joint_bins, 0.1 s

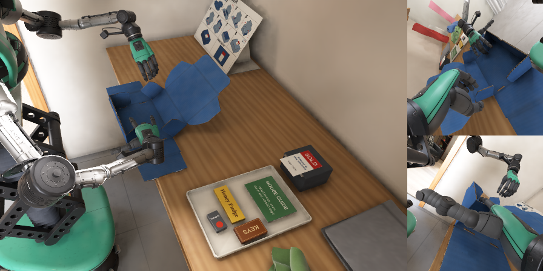R joints 30 51 -53 87 125 -52 -98, 405 -130 761, 5 43 -90, 3 90 43, 85, tips 123 11 37, 35 140 100, -4 83 126, -12 70 120, -39 123 85. L joints 40 37 -36 98 74 -75 -59, 495 115 884, 21 0 -98, -1 100 0, 36, tips 15 -21 125, 21 -72 126, 4 -72 125, -13 -73 122, -27 -75 109. Torso joints 279. Base. Camera 253 -933 1573, 32 65 -69, 91 -40 5

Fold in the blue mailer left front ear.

128 128 128 128 128 128 128 197 128 128 128 122 131 123 128 128 128 128 128 128 128 128 128 129 127 127 126 129 127 127 96 128 128 128 128 128 128 128 128 128 128 128 128 128 128 128 128 128 128 128
